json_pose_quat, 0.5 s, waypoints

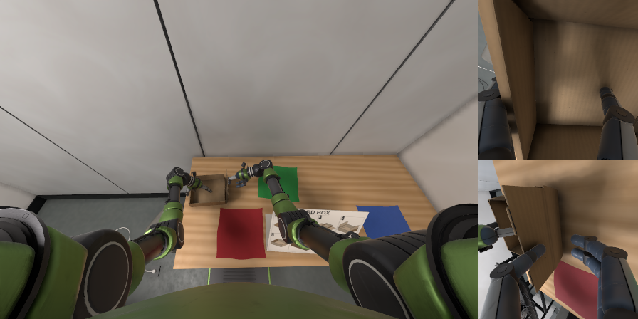R 525 29 99, -4 54 -84, 7 -84 -54, 39, tips 0 -28 145, 12 28 146, -12 28 146. L 508 256 15, 0 -2 -100, 7 -100 2, 126, tips 0 75 146, 12 -74 147, -12 -74 146. Base. Camera 102 -2 979, 56 0 -83, -1 -100 0
{"right": {"position": [0.525, 0.029, 0.099], "rotation": [0.280, -0.959, -0.039, 0.011], "gripper": 0.039, "thumb": [0.000, -0.028, 0.145], "index": [0.012, 0.028, 0.146], "middle": [-0.012, 0.028, 0.146]}, "left": {"position": [0.508, 0.256, 0.015], "rotation": [0.008, 0.999, 0.036, 0.000], "gripper": 0.126, "thumb": [0.000, 0.075, 0.146], "index": [0.012, -0.074, 0.147], "middle": [-0.012, -0.074, 0.146]}, "base": [0.000, 0.000, 0.000]}

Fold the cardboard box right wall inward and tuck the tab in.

{"right": {"position": [0.524, 0.045, 0.099], "rotation": [0.275, -0.960, -0.039, 0.012], "gripper": 0.040, "thumb": [0.000, -0.029, 0.145]}, "left": {"position": [0.506, 0.256, 0.005], "rotation": [0.007, 0.999, 0.035, -0.004], "gripper": 0.117, "thumb": [0.000, 0.065, 0.149], "index": [0.012, -0.067, 0.149], "middle": [-0.012, -0.071, 0.148]}}
